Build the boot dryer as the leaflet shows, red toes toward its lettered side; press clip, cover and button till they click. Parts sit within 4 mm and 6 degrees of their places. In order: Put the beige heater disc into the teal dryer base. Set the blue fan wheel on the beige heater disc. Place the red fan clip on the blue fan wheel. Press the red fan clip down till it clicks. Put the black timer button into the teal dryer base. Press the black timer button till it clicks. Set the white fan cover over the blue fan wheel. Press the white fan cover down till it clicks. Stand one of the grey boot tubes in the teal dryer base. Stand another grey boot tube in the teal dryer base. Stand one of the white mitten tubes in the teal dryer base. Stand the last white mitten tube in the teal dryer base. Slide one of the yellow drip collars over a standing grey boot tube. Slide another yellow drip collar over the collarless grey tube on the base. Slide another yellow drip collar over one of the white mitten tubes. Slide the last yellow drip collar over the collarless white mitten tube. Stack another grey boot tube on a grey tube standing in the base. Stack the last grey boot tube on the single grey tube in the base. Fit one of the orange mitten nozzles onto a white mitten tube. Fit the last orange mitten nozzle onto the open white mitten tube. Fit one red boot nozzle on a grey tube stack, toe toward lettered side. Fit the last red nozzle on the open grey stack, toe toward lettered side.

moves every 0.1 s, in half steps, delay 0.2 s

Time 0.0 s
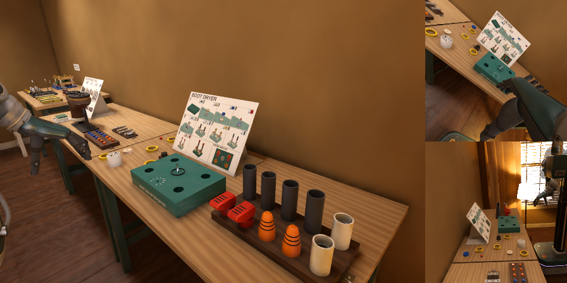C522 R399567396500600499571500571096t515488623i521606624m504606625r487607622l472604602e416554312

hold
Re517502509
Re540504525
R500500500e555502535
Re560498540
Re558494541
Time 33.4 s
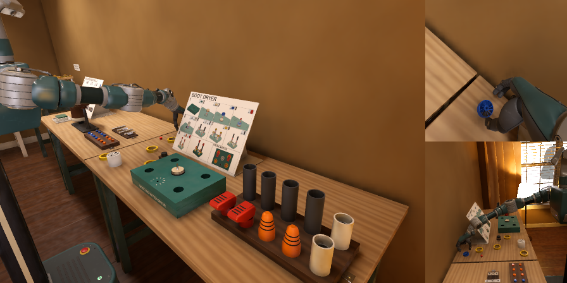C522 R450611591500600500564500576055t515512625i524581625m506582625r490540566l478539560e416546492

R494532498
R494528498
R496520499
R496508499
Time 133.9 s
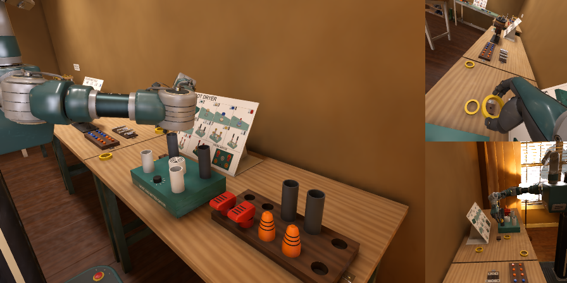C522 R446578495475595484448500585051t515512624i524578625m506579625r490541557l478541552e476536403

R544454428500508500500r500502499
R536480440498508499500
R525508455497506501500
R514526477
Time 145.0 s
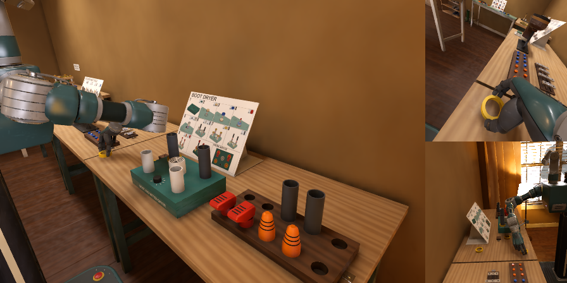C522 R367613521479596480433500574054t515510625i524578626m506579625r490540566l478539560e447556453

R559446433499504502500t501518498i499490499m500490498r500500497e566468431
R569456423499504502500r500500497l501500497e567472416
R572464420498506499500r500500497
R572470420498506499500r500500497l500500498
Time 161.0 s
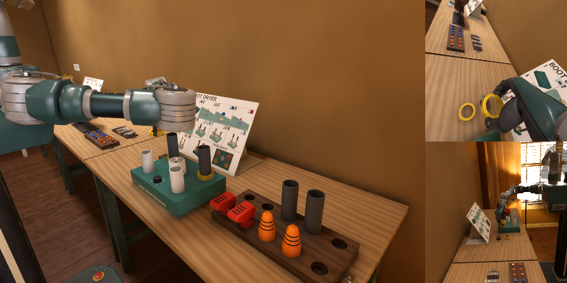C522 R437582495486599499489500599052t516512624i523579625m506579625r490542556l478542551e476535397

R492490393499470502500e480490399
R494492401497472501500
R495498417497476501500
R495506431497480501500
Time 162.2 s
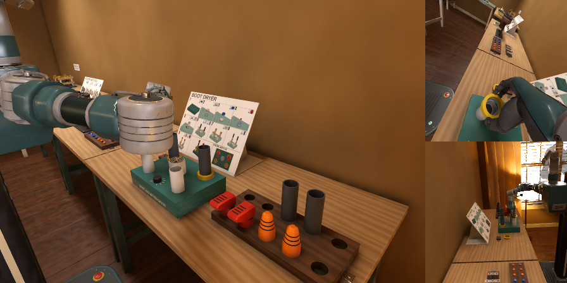C522 R436582457488599493454500589052t516512624i523579625m506579625r490542556l478542551e468531360

Rt500518497i500491499
R497500501
hold
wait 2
R496502501503500497500
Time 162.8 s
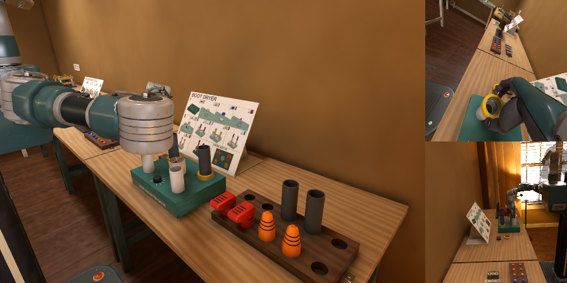C522 R436583457488599493454500589052t515512624i524579625m507579625r490542556l478542551e468531360

R495504503504500495500
R496508501
R497510501
R497510501
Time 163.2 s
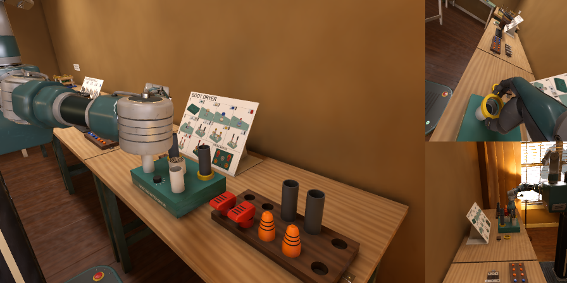C522 R436583458490599495454500589052t515512624i524579625m507579625r490542556l478542551e468532360

R497510501
R498510499
R498510499
R497510501
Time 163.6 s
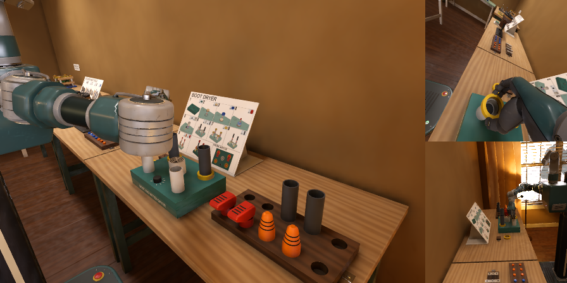C522 R436586458490599495454500589052t515512624i524579625m507579625r490542556l478542551e468532360

R497510501t502518498i498491499
hold
hold
hold
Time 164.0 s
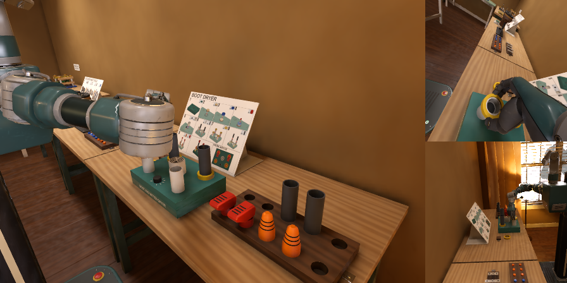C522 R436588458490599495454500589052t516512624i524579625m506579625r490542556l478542551e468533360

R496512501
R497526501
R498540499499500502500
R498548499
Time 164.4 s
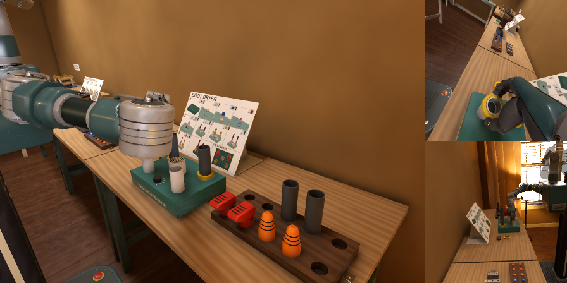C522 R436590458490599495454500589052t516512624i523579625m506579625r490542556l478542551e468534360

R497546501499500502500
R497538501
R496528499
R498520499500500500500
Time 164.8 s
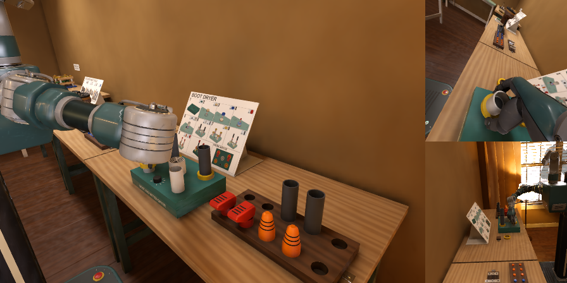C522 R436599458488599494454500589052t516512624i523579625m506579625r490542556l478542551e468537361

R497510501
hold
hold
hold
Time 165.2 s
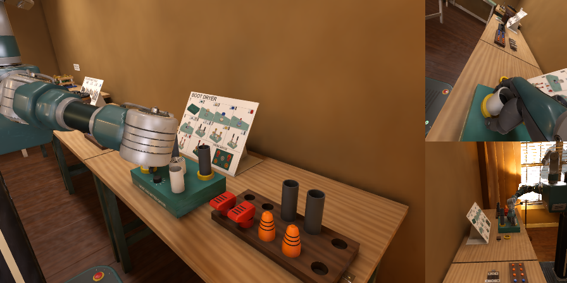C522 R436603458488599494454500589052t516512624i523579625m506579625r490542556l478542551e468539362

R498500499t500509499i500496499m500495499
Rt499500500i500499500m500499500
Rt500499500i500501500m500501500
R497498501t500499500i500502500m500502500
R497482501t500499500i500503500m500503500e501488496
R497460501t500498500i500503500m500503500e501480496
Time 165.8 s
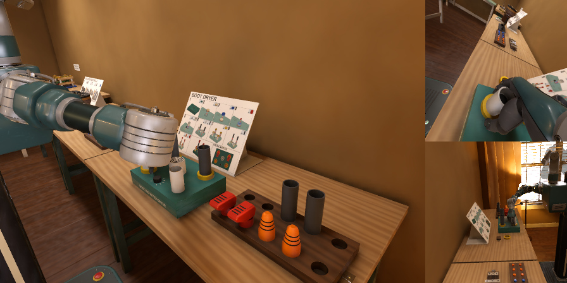C522 R436603458488599494454500589055t515510624i524580625m506580625r490542556l478542551e468539362

R496436499t500493500i500508500m500508500r500499502l500499501e499476491
R496418501t500495500r500498506l501498505e499474491
R496406507500502500500l500499504e502470501
R494408519498508499500l500499503
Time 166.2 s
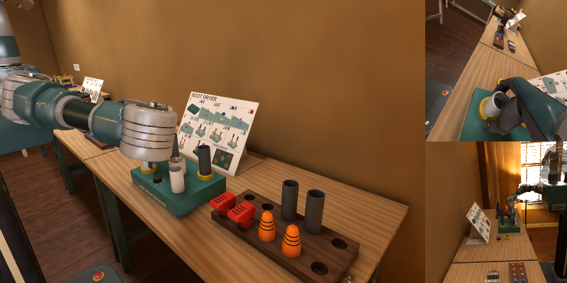C522 R436593458488599494454499589066t515505624i524587625m506586625r490542557l478541552e468534361

R485446548499520496500r500500502l500500502
R478492577500530494500r500500502
R475528593502536492500r500500502l500500502
R474544595503536490500r500500502
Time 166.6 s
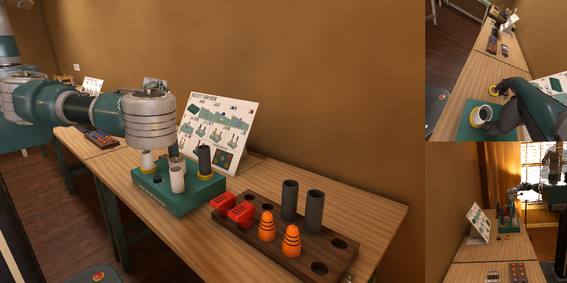C522 R435578463489599495461500592070t515504624i524589625m506589625r490540562l478540556e470530365

R473554590503536490500r500500502l500500502
R476562587502536492500l501500501
R478572575502530492500l501500501
R483578560502524494500
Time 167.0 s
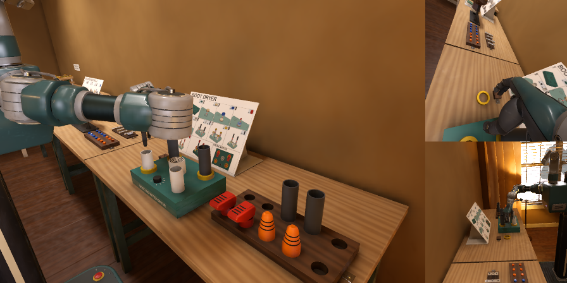C522 R430587483494600498486501599070t515504624i524589625m506589625r490540565l478540558e475536387

R488574536503514497500e485550539
R493568515501506496500e489538515
R497554503e491530501
R498540499e492524498
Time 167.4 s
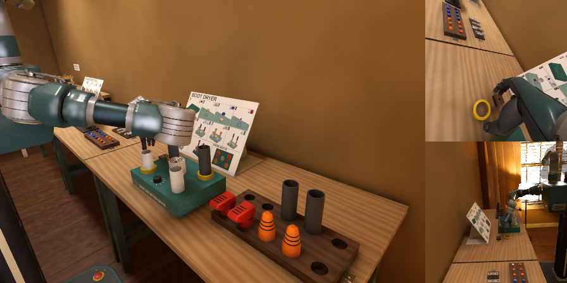C522 R427602496497600500504500600070t515504624i524589625m506589625r490540566l479540559e473547403

R498520499e497510497
hold
hold
hold
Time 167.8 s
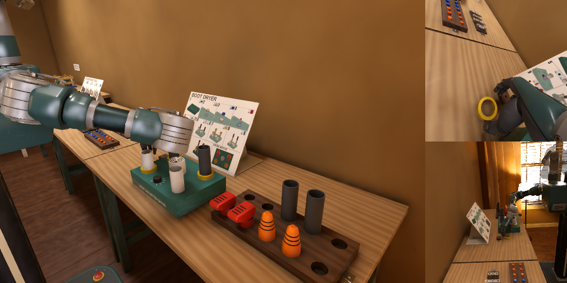C522 R427611496498600500504501600070t515504624i524589625m506589625r490540566l479540559e472552403

R498518499
R496536499
R496540499
R496532501
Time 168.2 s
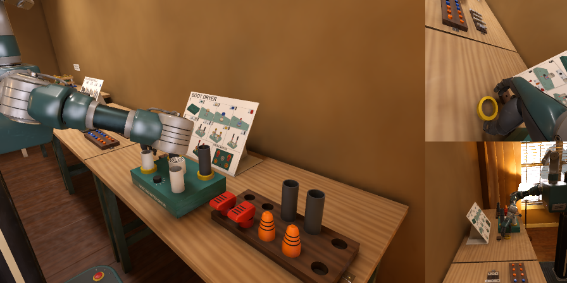C522 R427615496498600500504500600070t515504624i524589625m506589625r490540566l479540559e471554403

R497518501502502501500
R498506499
R498500499500500500500
hold
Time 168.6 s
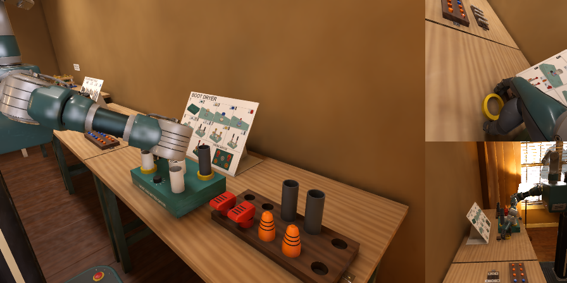C522 R426619496498600500505500600070t515504624i524589625m506589625r490540566l479540559e470557402

hold
R498498499t500504500i500496500m500497500
Rt500506500i500494500m500495500
Ri500494500m500495500
R498502499t500505500i500494500m500495500
